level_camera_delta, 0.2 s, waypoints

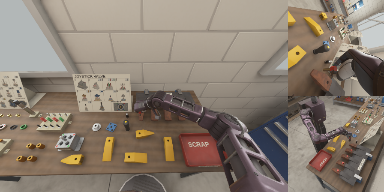R -25 497 350, 0 94 35, -100 0 -1, 4, tips 13 28 104, 14 52 105, 5 38 52, -9 36 46, -18 35 43. Base. Camera 652, 0 71 70, 100 0 0

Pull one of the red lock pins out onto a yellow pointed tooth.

R498512446499499500496t501511497i501489496m500500501r500501500l501499500 B500500500
